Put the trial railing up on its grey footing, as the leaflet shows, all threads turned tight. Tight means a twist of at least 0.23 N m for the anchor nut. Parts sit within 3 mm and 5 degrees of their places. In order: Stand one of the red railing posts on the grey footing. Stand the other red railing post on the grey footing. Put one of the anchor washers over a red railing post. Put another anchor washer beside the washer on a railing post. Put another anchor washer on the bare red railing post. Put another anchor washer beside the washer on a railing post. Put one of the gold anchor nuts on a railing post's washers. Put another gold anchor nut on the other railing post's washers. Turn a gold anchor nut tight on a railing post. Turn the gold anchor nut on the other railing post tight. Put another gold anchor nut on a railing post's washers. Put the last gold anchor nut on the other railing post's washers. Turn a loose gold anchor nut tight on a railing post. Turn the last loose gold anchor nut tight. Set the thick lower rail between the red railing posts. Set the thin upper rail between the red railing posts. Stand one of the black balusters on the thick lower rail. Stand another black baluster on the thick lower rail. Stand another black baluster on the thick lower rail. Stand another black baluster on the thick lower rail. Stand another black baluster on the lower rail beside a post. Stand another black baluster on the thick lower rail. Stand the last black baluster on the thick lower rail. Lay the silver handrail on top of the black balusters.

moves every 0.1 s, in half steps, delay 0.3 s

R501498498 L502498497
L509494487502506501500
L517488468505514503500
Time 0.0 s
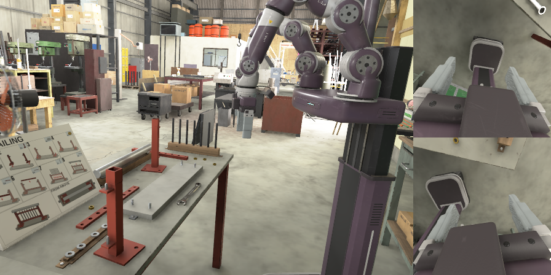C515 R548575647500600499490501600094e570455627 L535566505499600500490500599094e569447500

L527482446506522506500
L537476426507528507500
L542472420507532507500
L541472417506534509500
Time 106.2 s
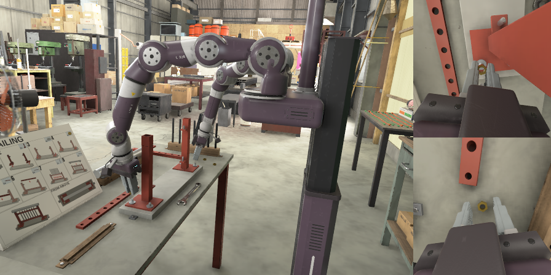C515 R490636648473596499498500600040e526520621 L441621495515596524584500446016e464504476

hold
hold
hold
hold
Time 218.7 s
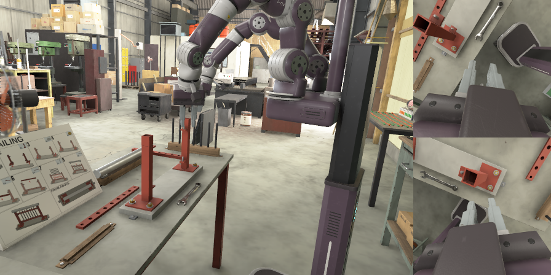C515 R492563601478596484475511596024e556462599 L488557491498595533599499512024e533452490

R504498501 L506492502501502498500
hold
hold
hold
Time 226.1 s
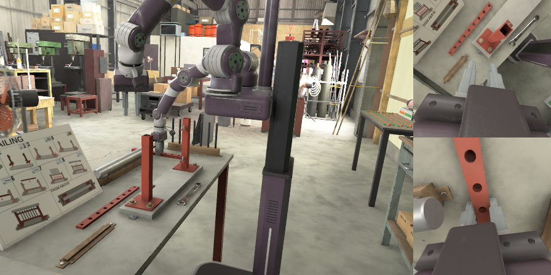C515 R439637657501600500531500595028e478526636 L445547475491594533597500526024e491447488

R503476499
R500452500
R496418502
R499394502
R499398502
R500418500500500500500
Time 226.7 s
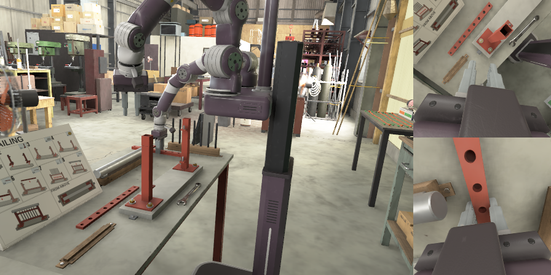C515 R439631657501600499531500595028e477521636 L445547476492594533597499526024e491447488

R500442500
R496458502
R499476502
hold
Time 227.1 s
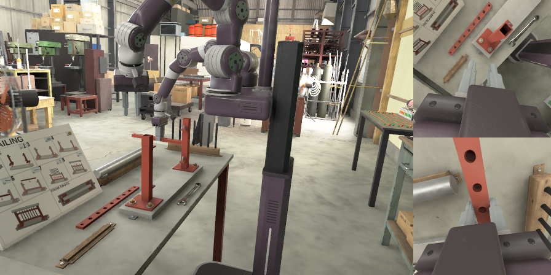C515 R440613657500600500531500595028e476502636 L445547475491594533597500526024e491447488

hold
hold
hold
R501488498
R499488497
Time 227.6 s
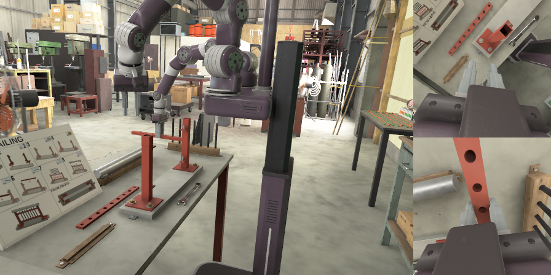C515 R439611657501600500531500595028e476499636 L445547476492594533597500526024e491447488

hold
hold
hold
B496501500
B484504500
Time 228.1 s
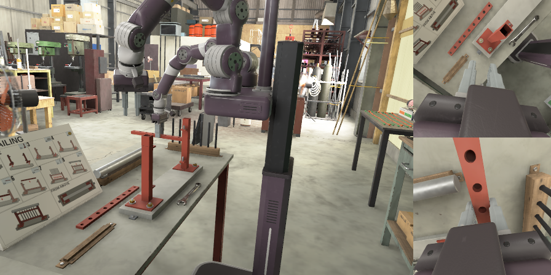C515 R439610657501600500531500595028e476498636 L445547476492594533597500526024e491447488

B470507500
B458510500
B453511500
B455510499
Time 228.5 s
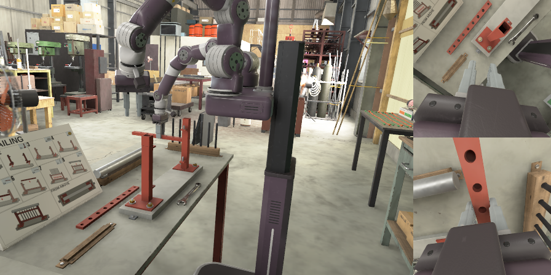C515 R442611655501600499531500595028e479498635 L448548474492594532597499526024e494447487

B464508499
B480505500
hold
hold
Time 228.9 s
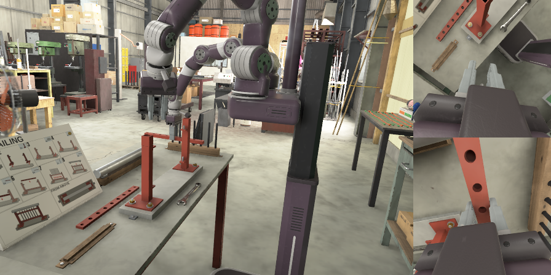C515 R460609645500600500531500595028e496498625 L467547463491594533597500526024e511447477

hold
hold
hold
hold
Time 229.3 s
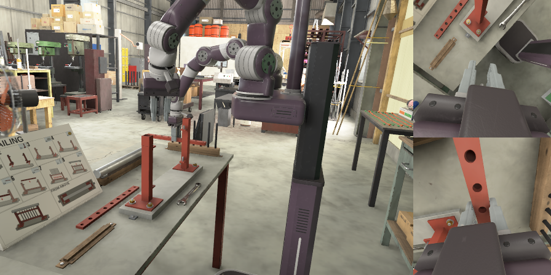C515 R463610643501600500531500595028e501499622 L469548462492594533597499526024e515447474

hold
hold
hold
hold
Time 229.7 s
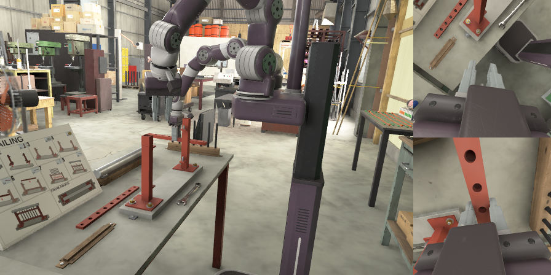C515 R464610643500600500531500595028e501498622 L470547461491594533597500526024e515447474

R491490477500488500500
R476490450500474500500
R458490426502462501500
R445490410500452500500
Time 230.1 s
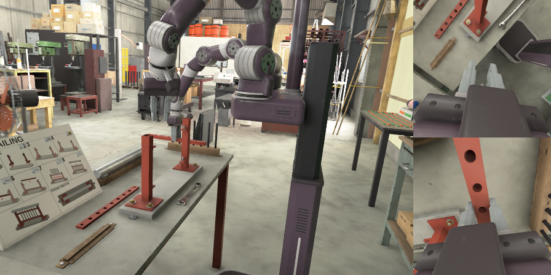C515 R463610643501600500530500595028e501499622 L469547462492594533597500526024e515447474

R441492401500448500500
R442492399501448503500
R451492397499446502500
R461490392499446502500
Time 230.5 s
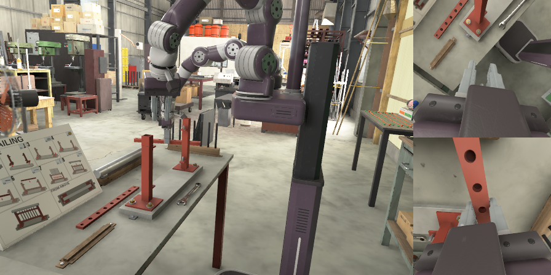C515 R453610626502600500497500600028e495500612 L469547462492594533597500526024e515447474

R474492391499446502500
R486492387499444502500
R499492386499446502500
R509490386499448502500
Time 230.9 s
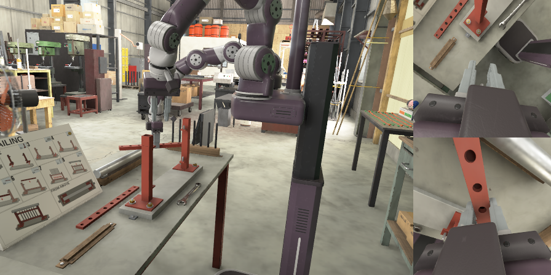C515 R443610605501600500460500592028e491504597 L469548461492594533597500526024e515447474

R518492390500450500500
R522492392500450500500
R518492404500456500500
R516490422498464499500
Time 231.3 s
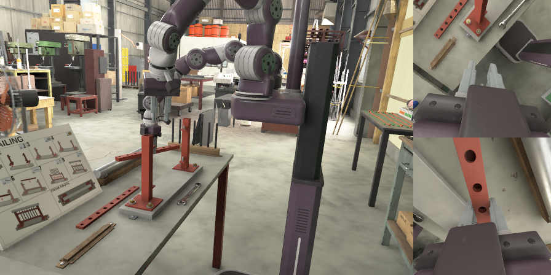C515 R441611580500600500425500566028e490504582 L469548461492594533597499526024e515447474

R513492444497474501500
R510490463499484502500
R507490483500492500500
hold
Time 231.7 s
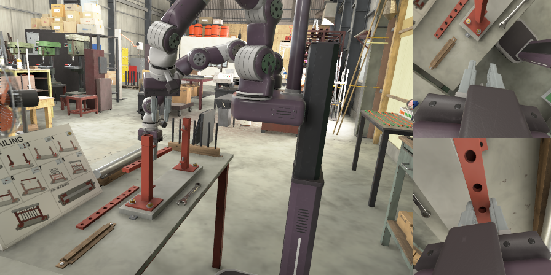C515 R445611557501600500406501533028e492504568 L469548461492594533597499526024e515447474

hold
hold
hold
hold
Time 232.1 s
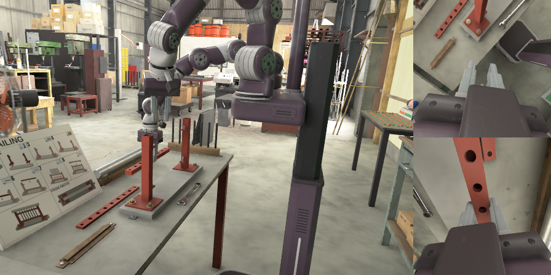C515 R446611553501600500404501528028e492504565 L469548461492594533597500526024e515447474

hold
R503492502
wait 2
R503490502
hold
R513490499
R529492493
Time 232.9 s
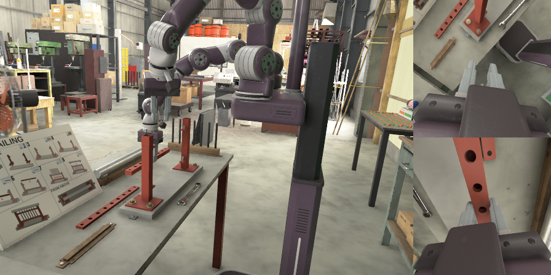C515 R446611554501600500404501529028e492504565 L469548461492594533597500526024e515447474

R543492490
R551492488
R545492490
R536492493
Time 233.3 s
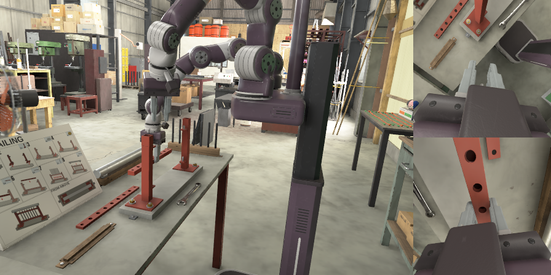C515 R450611553500600500404500529028e493502565 L469548461492594533597499526024e515447474

R522492496
hold
hold
hold
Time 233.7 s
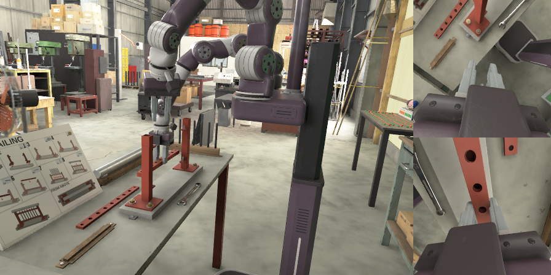C515 R458611550500600500404500529028e495497562 L469548461492594533597500526024e515447474

hold
R507490500
R511490498
R513492499
R513492499
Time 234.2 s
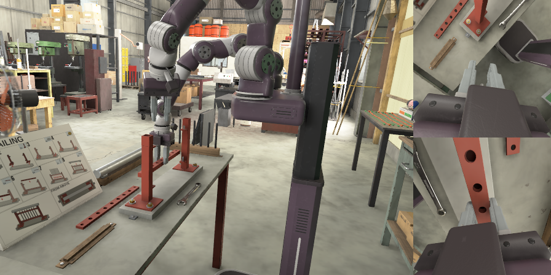C515 R459611550501600500404501529028e495497562 L469548461492594533597500526024e515447474

R511492498
R512492496
R514492497
R514492497
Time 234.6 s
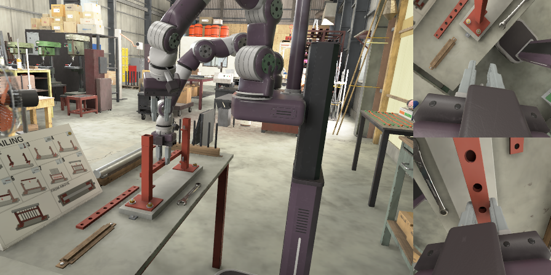C515 R461611550501600500404501529028e496496561 L469548461492594533597500526024e515447474

R514492497
R513492499
R513492499
R513492499
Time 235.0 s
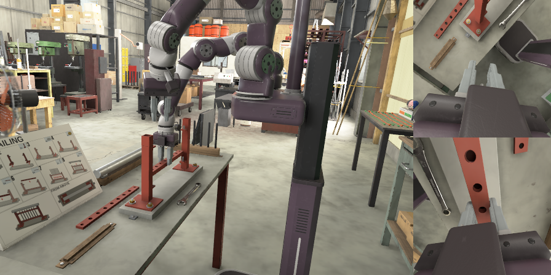C515 R463612549501600500404501529028e497495560 L469548461492594533597500526024e515447474

R511494498
R511496498
R510498499
R507500500
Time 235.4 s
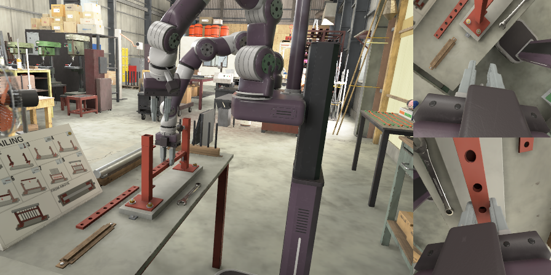C515 R466612548501600500404501529028e497494560 L469548461492594533597500526024e515447474

R504500501
R503502499
R502502501
R503502502
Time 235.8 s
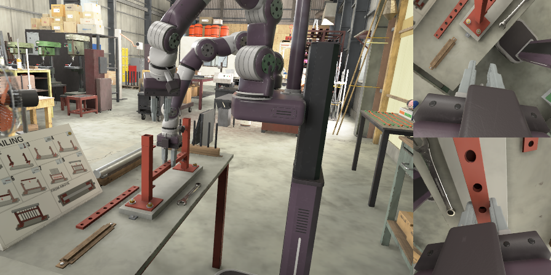C515 R467613548501600500404501529028e498495559 L469548461492594533597500526024e515447474

R503502502
R504502501
R503502499
R502502501
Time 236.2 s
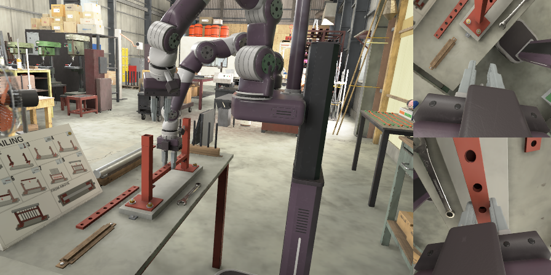C515 R467616548501600500404501529028e497497559 L469548461492594533597500526024e515447474

R502502501
R502500501
R504498501
R502492501
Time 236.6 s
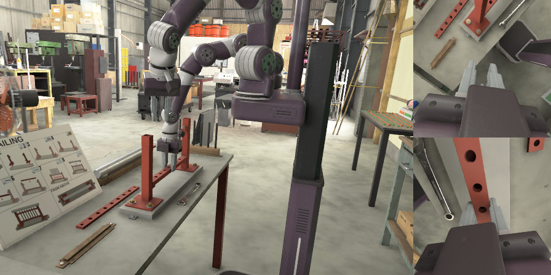C515 R467618548501600500404501529028e497500559 L469548461492594533597500526024e515447474

R502492501
hold
hold
hold
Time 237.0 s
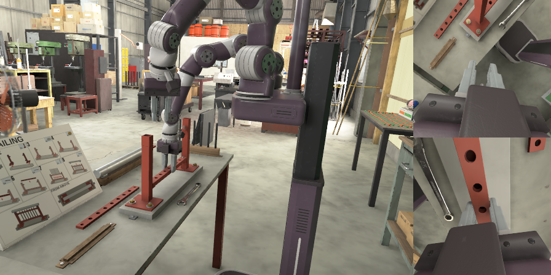C515 R467619548501600500404501529028e497501559 L469547461492594533597500526024e515447474

hold
R504492501500500500514
R504498501
hold
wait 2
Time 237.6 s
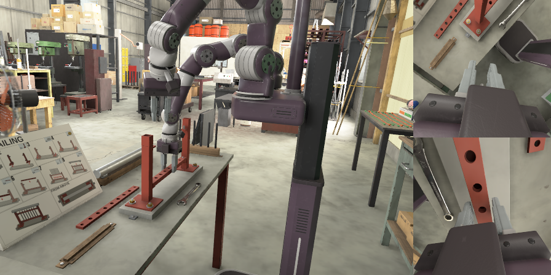C515 R467619548500600500404500528042e497500559 L469547461492594533597500526024e515447474

hold
R502498501
hold
hold
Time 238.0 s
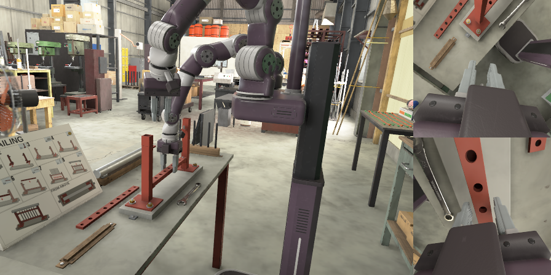C515 R467619548501600500404501528042e497501559 L469548461492594533597500526024e515447474

R502470501 L492510509499484494530
R502438501 L479524520498466489500
R502410501 L469536528497452483500
R503388502500500500500 L461546534496438478500
R507380504 L457548536496432478500
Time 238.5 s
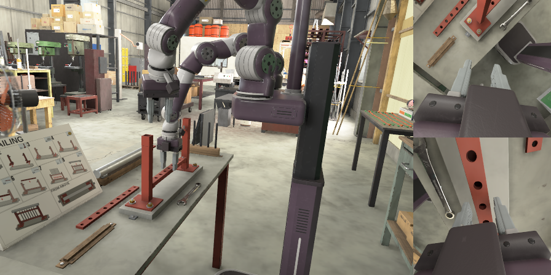C515 R467616548501600500404500528042e497498559 L468549462492594532595498531038e514448474

R512380511500502500500 L456550538496432481500
R525386527499506502500 L456550538495430482500
R543398543497508501500 L456550538492430483500
R561418560496510502500 L456550538493430486500
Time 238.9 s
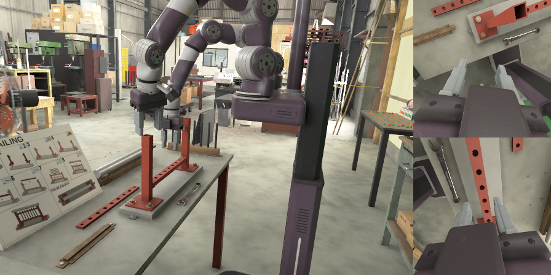C515 R468591548499600500404499529042e502478560 L458560470494596526566484573054e505452475

R572440572495512504500 L456550538494430487500
R582458579495514504500 L456548538493430488500
R586468584495516504500 L454550537492430487500
R585472586493516503500 L454550537492430490500
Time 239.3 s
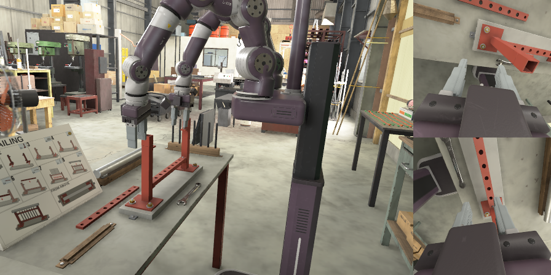C515 R478571558496600497406497535042e514456569 L448572478496598519517482597054e492459479

R584474587493514503500 L454550537493428493500
R580474592495514504500 L454550537493428493500e444544530
R577474597495516504500e578476549 L454552537492428494500e446550534
R568474603493516503500e555478547 L454554537491428496500e459562535
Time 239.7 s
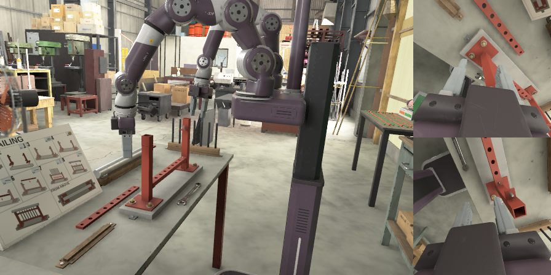C515 R496564576491599492411496546042e528445581 L438584486498599511463489592054e480469484

R559476607493516503500 L455556535491432496500e466566533
R549476610493516503500 L460558531492440497500
R543476613494514501500 L468556527493448500500
R535476613494514501500 L479544517496466502500
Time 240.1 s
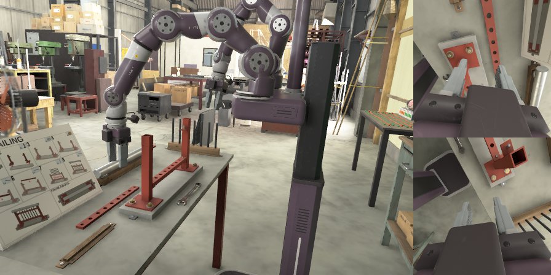C515 R511557597485598486418495556042e546440592 L427596494500600504420497559054e470481491

R531476615493514503500 L490532508499484502500
R531476615493514503500 L496514502501494503500
R531476615494516501500
R528478603494514501500 L502498501499500502500
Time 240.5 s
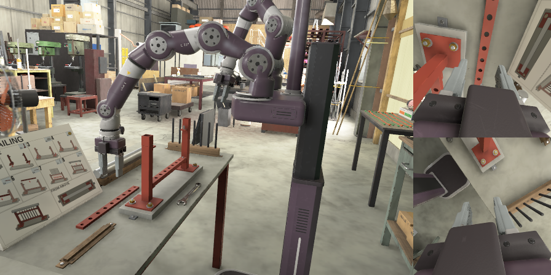C515 R518552622479596482425496566042e554439601 L421608499501600500405501530054e465496497

R524482583494510501500
R517488562496508499500
R512492539498506499500
R507494519500502500500 L502500497
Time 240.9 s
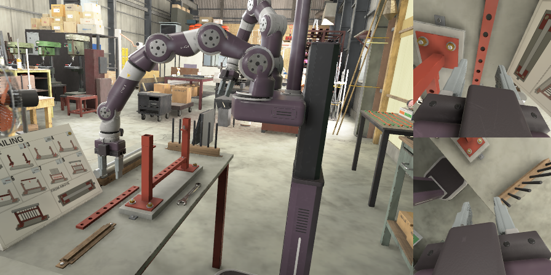C515 R524547645474594478432498573042e556441613 L421609499500600500404500529054e464498497

hold
hold
hold
hold
